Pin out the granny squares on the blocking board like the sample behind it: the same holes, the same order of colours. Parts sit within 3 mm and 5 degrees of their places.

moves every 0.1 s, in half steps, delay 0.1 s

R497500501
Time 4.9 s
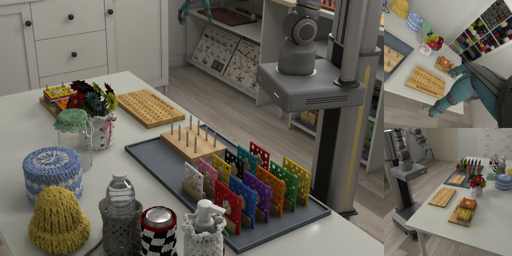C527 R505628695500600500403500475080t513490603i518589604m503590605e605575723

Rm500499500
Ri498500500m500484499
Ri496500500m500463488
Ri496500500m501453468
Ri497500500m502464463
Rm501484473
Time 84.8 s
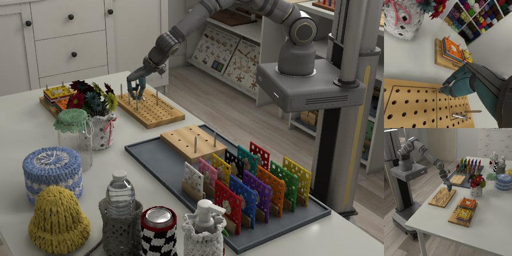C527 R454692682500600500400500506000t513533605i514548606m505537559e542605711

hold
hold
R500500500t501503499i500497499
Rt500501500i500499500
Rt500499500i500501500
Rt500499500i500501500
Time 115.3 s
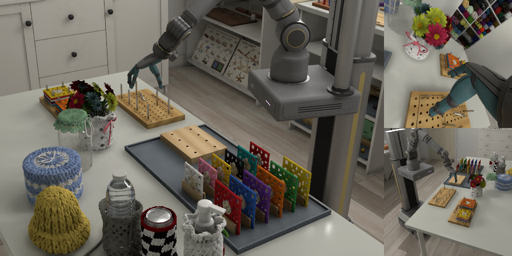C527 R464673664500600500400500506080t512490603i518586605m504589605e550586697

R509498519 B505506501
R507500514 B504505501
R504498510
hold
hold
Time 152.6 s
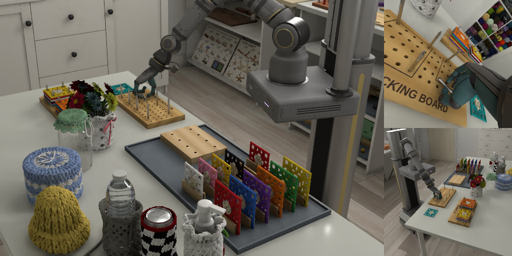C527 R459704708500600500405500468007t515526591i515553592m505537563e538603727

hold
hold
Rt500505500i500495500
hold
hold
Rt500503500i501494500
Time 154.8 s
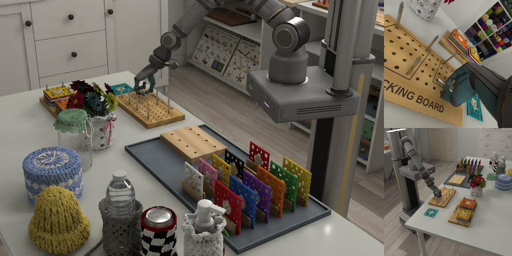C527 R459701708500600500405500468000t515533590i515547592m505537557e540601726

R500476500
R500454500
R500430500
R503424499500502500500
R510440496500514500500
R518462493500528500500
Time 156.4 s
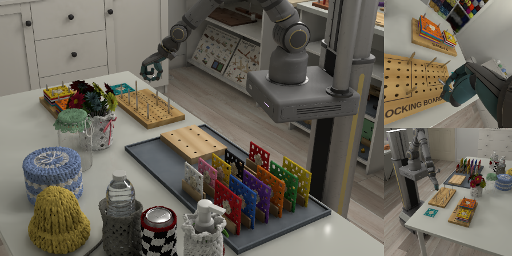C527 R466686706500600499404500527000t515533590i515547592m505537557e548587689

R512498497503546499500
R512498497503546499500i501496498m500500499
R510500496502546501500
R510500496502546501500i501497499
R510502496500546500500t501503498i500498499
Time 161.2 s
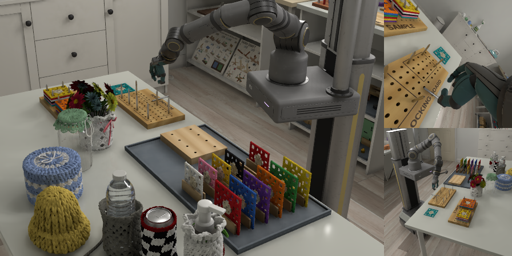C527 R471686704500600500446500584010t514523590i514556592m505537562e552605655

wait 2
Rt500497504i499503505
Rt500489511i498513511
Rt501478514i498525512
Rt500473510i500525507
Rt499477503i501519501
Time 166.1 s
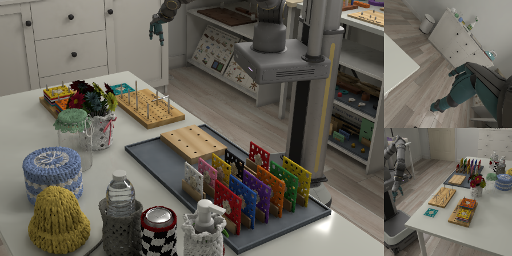C527 R466673781497600499445499583048t513499604i513583605m505537562e553600738

R517524364479460563500t500512500i500487500
R512526355470460570500t500514500i500487500
R511532352457474571500t500514500i500487500
R515538354443488567500i500488500
R529548362428500567500t500499500i500499500
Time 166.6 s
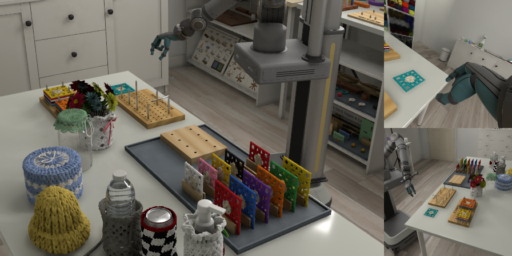C527 R468680747452582470430485570017t513520605i513561605m505537562e569596734

R547560372420506564500t500504499i500495499m500500499e497564451
R566570382422508555500t500503500i500496500m500500501
R577578392431508544500t500502500i500497500m500499500
R567576405453504528500t500505499i500494499m500500498
R545570421t499500500i500501500m500501500
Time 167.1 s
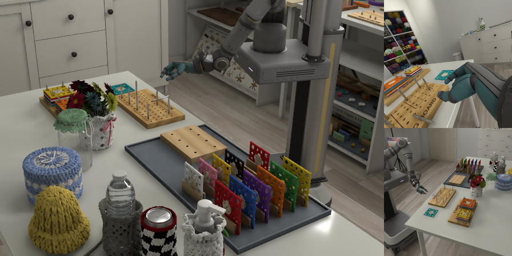C527 R479692723427537443438497578012t513522604i513557605m505536562e570609725

R523556447t500503499i500497499m500501500
R507546473497500501500t500499501i500501501m500500502
R501528492t500502500i500498500m500500501
Rt500505499i500495499m500500498
Rt500499500i499500500m499500500
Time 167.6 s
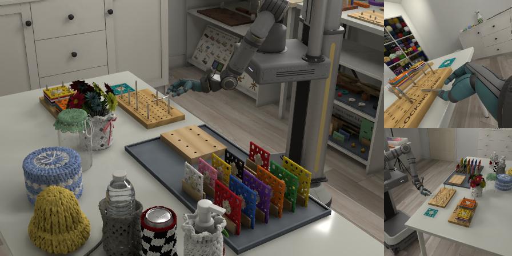C527 R483702714425530441438500579007t513525604i513554605m505537562e572621720

Rm500500501
Ri500503501
hold
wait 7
R488504493
R477508483
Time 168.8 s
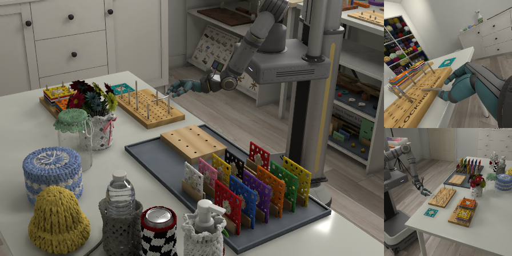C527 R483702714425531441438500579011t513523604i513555605m505537563e571622720

R468508478
R468504478
R478500486
hold
R496500500
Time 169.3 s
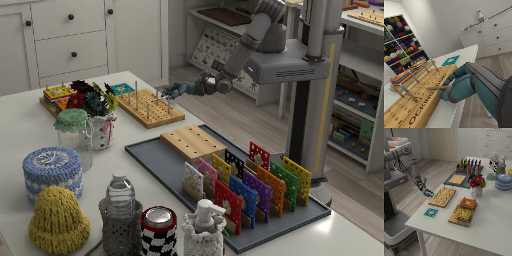C527 R478703710425531441438500579011t513523604i513555605m505537563e568624720

hold
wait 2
Rt500505500i500495500
hold
Rt500505500i500495500
Rt500504500i501495500
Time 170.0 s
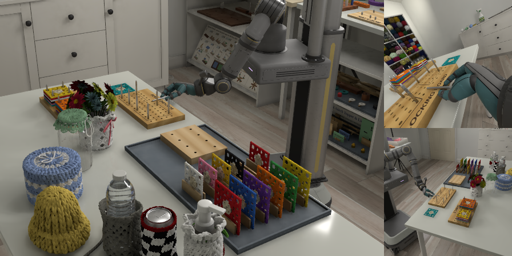C527 R478703710425531441438500579006t513526604i513552605m505537563e568624720

Rt500504500i501495500
Rt500504500i501495500
Rt499504500i500495500
Rt500501500
Rt500502499i500497498m500500498
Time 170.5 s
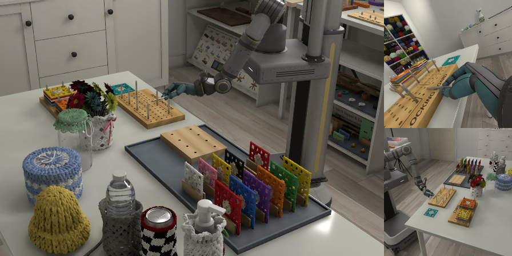C527 R478703710425531441438500579000t513531605i514547606m505537563e568624720

Ri501497498
Ri500498499m500500497
Ri500500499
hold
hold
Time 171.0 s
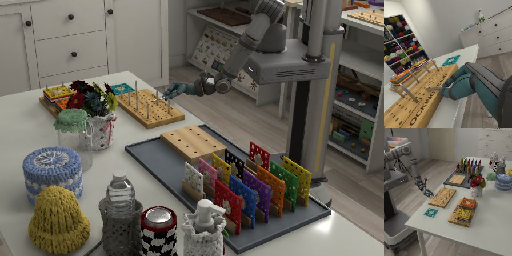C527 R478703710425531441438500579000t513529605i514544606m505537559e568624720

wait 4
R499498502501500498500
R499496502504500495500e506492501
R499492502506500492500
R498490499507500488500
R497486501511500485500
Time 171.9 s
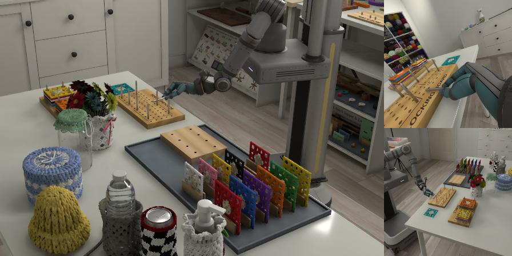C527 R478702709427535442438500578000t512529605i514544606m505537559e569621720

R496486500514500482500
R496482500515500480500
R496482498518500477500
R494478498520500474500
R493478497523500471500
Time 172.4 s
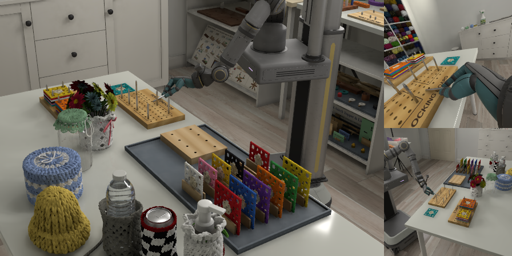C527 R477700709432550447438500579000t512529605i514544606m505537559e569615723

R491476496525500467500
R490476493526500465500
R488474493527500464500
R487474490528498464500
R485476489529498463500
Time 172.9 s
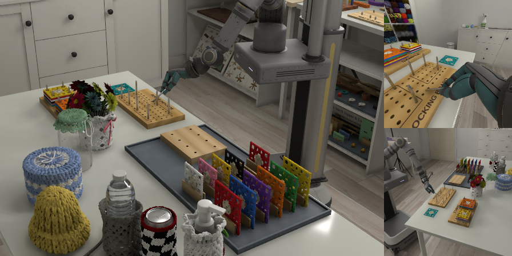C527 R476695708449576460439500579000t512529605i514544606m505537559e562602732

R483476488529498463500
R481478488529498463500
R481476488529498463500
R481478488529498463500
R481478488527498462500
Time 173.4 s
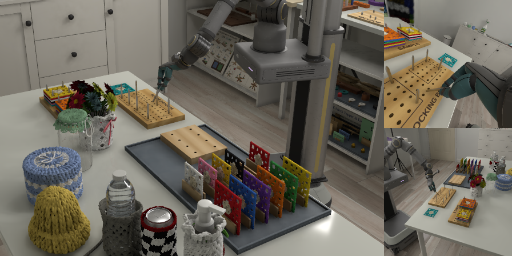C527 R473691706469592477438499579000t512529605i514544606m505537559e551600739

R483480488526500465500
R483480488522500470500
R485484489519500476500
R486486492516498479500
R490490493514498482500
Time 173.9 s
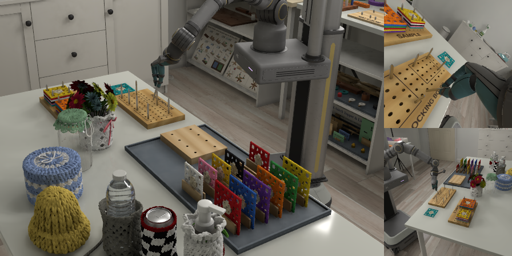C527 R470688704492599494438500579000t512529605i514544606m505537559e542607740

R493492497510500487500
R494494498506500492500
hold
R499498502501500498500
R499498502
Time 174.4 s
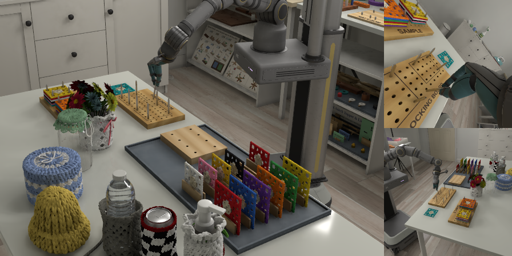C527 R469687703500600500438500578000t512529605i514544606m505537559e539614738

hold
hold
R497486501504486500500
R494476499510470498500
R490472498514454497500e515474505
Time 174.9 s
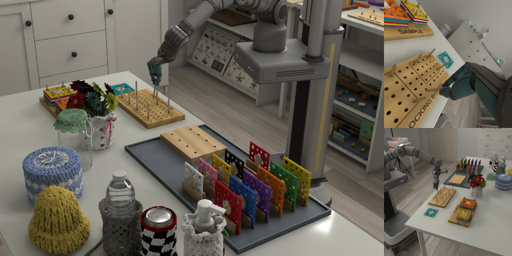C527 R469685703500600501435499576000t512529605i514544606m505537559e539613739

R486478498516446498500
R482486497518440499500
R479492498518438499500
R478496499518438499500
R478498499518438499500
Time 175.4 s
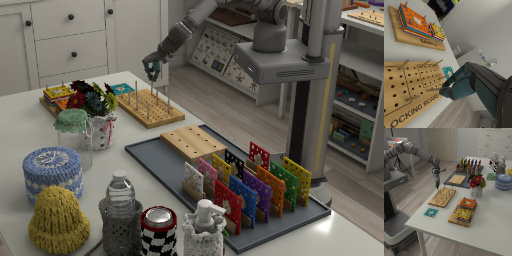C527 R466682702499599514410493543000t512529605i514544606m505537559e541608740

R478498499518438499500
R477500499519440497500
R475504498519440497500
R475510498516444498500
R480520500512460498500
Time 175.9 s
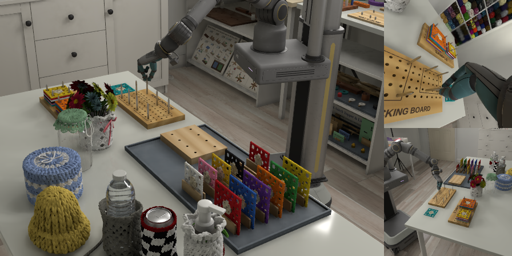C527 R460683702490596526401492494000t512529605i514544606m505537559e540604745

R487526501e495510496
R493522501
hold
hold
hold
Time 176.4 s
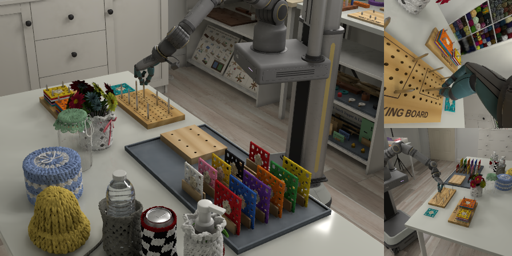C527 R458686702488595528402492484000t512529605i514544606m505537559e539606744

hold
hold
hold
R499504502
R499510502
R499512502
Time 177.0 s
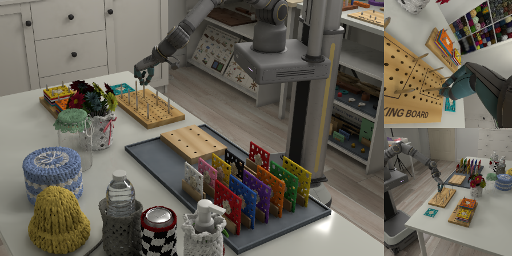C527 R458687702488595527401492485000t512529605i514544606m505537559e539606744

R499510502
hold
hold
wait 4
R499502502
R499504502
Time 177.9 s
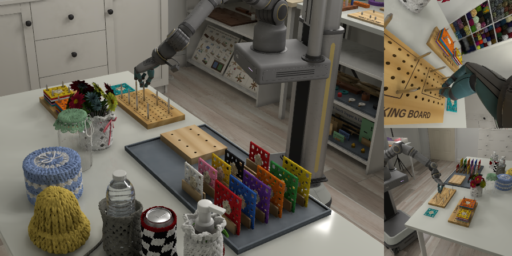C527 R458688702488595527401492485000t512529605i514544606m505537559e539607743

R499506502
R499506502
hold
hold
hold
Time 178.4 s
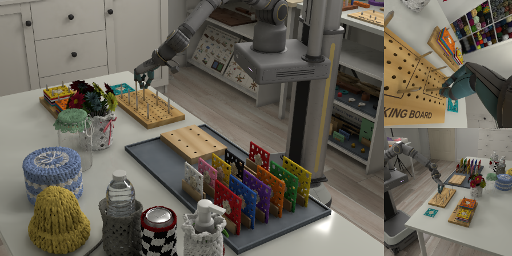C527 R458690702488595527401492485000t512529605i514544606m505537559e539607743

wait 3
R500506500
R502514501
R503518499
R503516499
hold
R500504500
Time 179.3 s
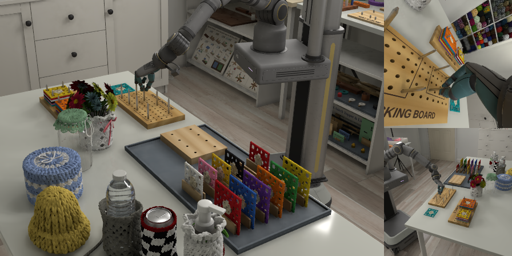C527 R458693702488595528401492485000t512529605i514544606m505537559e538609742

R500500500
hold
hold
Rt501502499
Rt500501500
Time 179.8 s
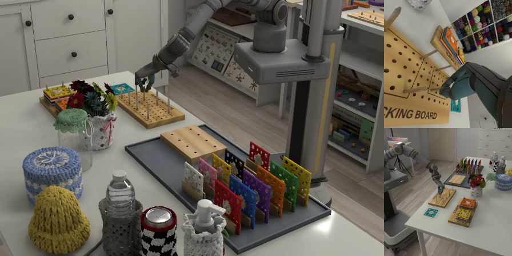C527 R458693702488595527401492485000t512529605i514544606m505537559e538609742

Rt500499500i500501500
Rt500498500i500502501
Rt500498500i499504501
Rt500498500i499505501
Rt500493500i498513500m500500501
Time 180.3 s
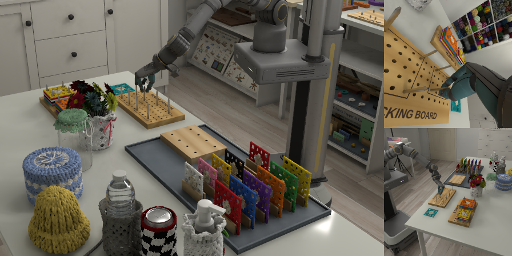C527 R458693702488595527401492485002t512526605i514545606m505537559e538609742

Rt500495500i499512500m500500502
Rt500498500i499508499
Rt501501499
Rm500500501
Rt500501500
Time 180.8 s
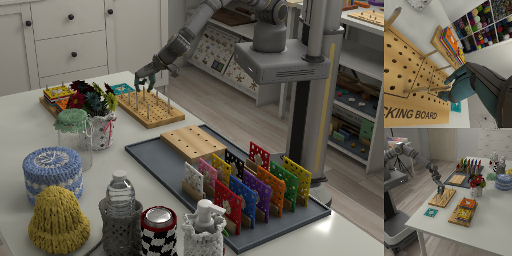C527 R458693702488595527401492485012t512522605i513555606m505537561e538609742

R499498502
hold
R499496502
hold
R499494502
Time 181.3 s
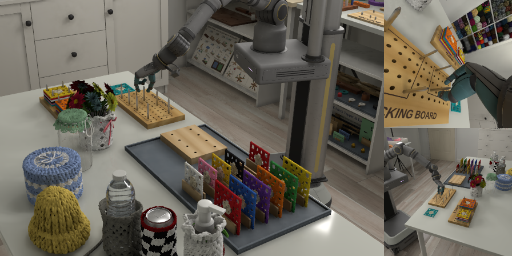C527 R458693702488595527401492485011t513523605i512555606m505537562e538609742

R499492502
R499478502
R501456503
R501426503
R500400500
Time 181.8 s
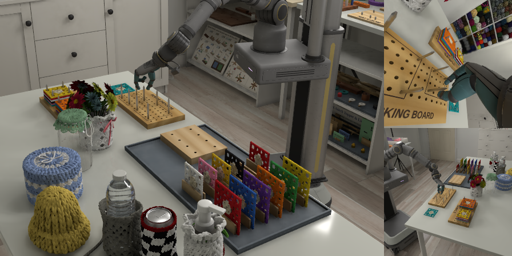C527 R458688702488595527401492485011t513523605i512555606m505537562e539605744

R500394500
R499406502
R499434502
R499464502
hold
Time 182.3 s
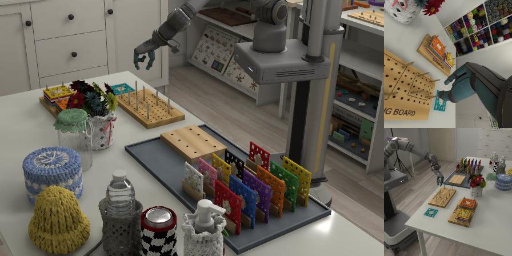C527 R458670702488595527402492484011t513523605i512555606m505537562e541599748

hold
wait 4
Rt500499500i500503500m500500501
Rt500486502i500518500m499502509
Rt500467498i499536495m498522530
Rt499457490i501546486m496555532
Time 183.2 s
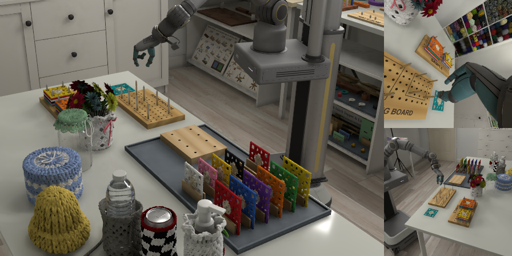C527 R458669702488595527401492485016t512520605i512560606m505537565e541599749

Rt499461484i503536485m498568518
Rt498474485i505521488m500550501
Rt501488490i505509494m501524494
Rt502495495m501510495
hold
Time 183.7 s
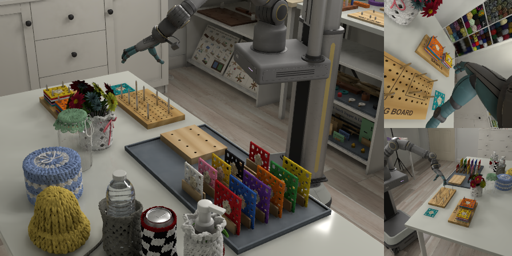C527 R458669702488595527401492485080t511470591i517609591m503605594e541599749

R497498501499498502500
R489494500498496506500
R474488495493492512500m500501500
R455480489485486520500
R439470480478478525500
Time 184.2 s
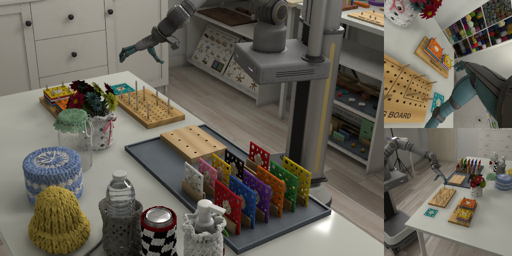C527 R456668701483595525402488482080t513469589i518610590m503611591e541599749

R431462473472468529500
R432456466469460530500
R442456462468450528500
R461460459467440521500e485496524
R480470472472436510500e483498530
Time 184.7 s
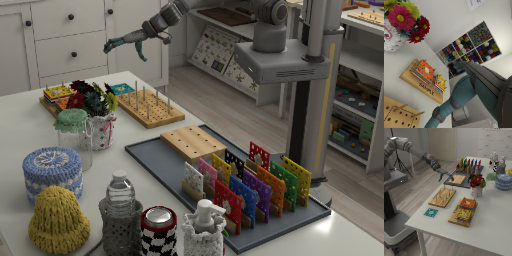C527 R442659693461592498415463462080t513469589i518610590m503611591e539598752

R475484513478446499500e474502535
R463502560490462489500e470510535
R456520601501478478500e466514540
R462536628511490470500e467514542
R474548641518498464500e469514541
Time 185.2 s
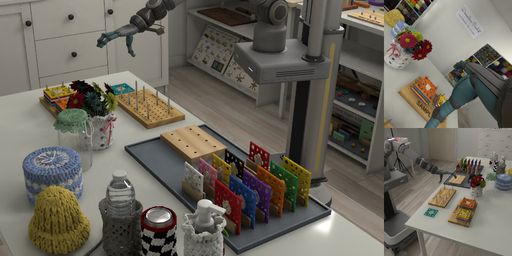C527 R436658697467591476429459442080t513469589i518610590m503611591e535599758

R484550648523506462500e474512539
R492548645525512463500e479510534
R499542634523516466500e483508530
R502532612521516472500e488508523
R499522582517514481500e491506516
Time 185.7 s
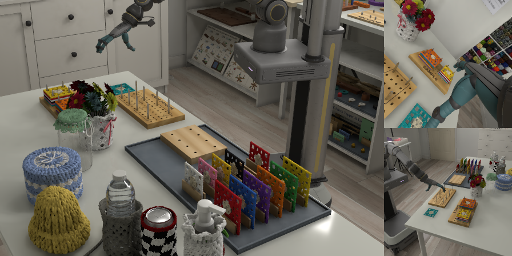C527 R433668728492599491420488441080t513469589i518610590m503611591e529602766

R496510549e494504508
hold
hold
R499500502500502500500
hold
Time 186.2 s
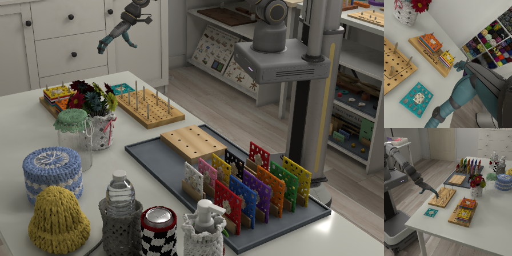C527 R433671739500600499416499446080t513469589i518610590m503611591e528602768

hold
R502520501t499502502i500498502m500497502
R502544501t500508506i500492506m500492506
R502572501t500512509i500488509m500488509
R500588500t500510508i500488509m500488509
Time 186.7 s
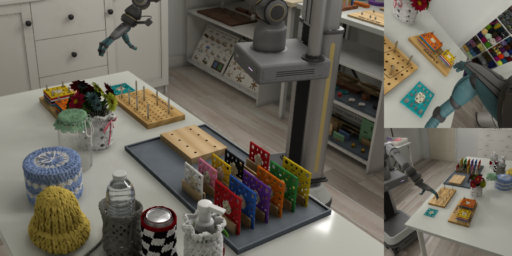C527 R433675739500600499415499447080t513473592i518606593m503606595e527604768

R500596500i500490507m500490507
R500592500t500504502i500494503m500495503
R503574499t500504502i500496502m500497502
R502552501i500498501
R502528501t500495497i500498501m500498501
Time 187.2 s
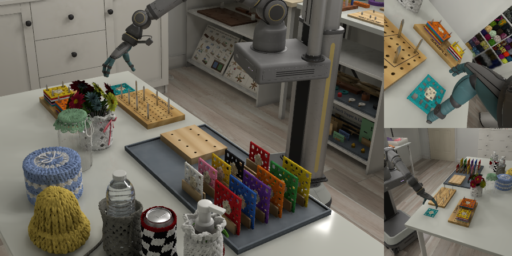C527 R433694739500600499415499447080t513483600i518594602m503595603e522612769

Rt500494497i500499500m500499500
Rt500502501i500501500
Rt500504502i500501500
hold
Rt500503501
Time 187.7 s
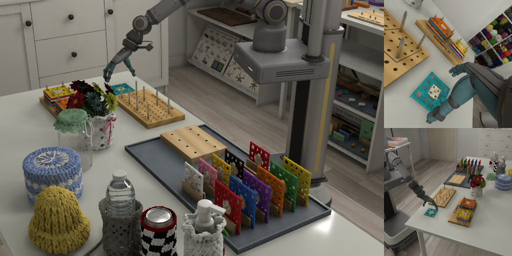C527 R433696739500600499415499447080t513483600i518594602m503593603e522612770

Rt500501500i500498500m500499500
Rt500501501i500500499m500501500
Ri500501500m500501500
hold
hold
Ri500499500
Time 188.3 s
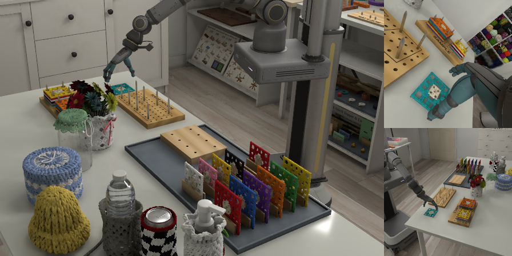C527 R433696739500600499415499447080t513485601i518594602m503594603e522612770

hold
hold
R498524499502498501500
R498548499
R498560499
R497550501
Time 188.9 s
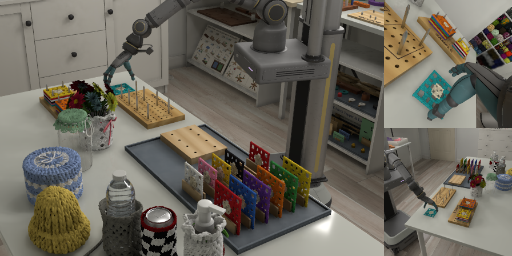C527 R433701738500600499416499446080t513485601i518593602m503594603e521615770

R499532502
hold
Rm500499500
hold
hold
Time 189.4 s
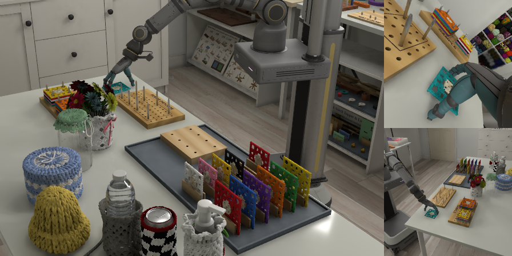C527 R433706738499600499416498446080t513485601i518593602m503595603e519619770

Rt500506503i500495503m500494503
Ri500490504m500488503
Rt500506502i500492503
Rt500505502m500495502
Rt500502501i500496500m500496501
